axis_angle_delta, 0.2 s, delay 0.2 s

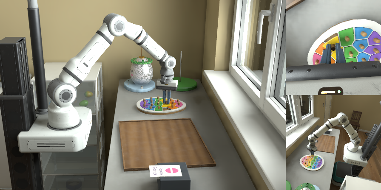R 570 272 65, 0 0 -100, -97 23 0, 11. Camera 407 -1610 809, 2 94 -35, 100 -2 0

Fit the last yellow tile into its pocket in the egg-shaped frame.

position: 0.0 0.0 -0.4; rotation: -0.87 0.50 0.01 0.1; gripper: 0.0
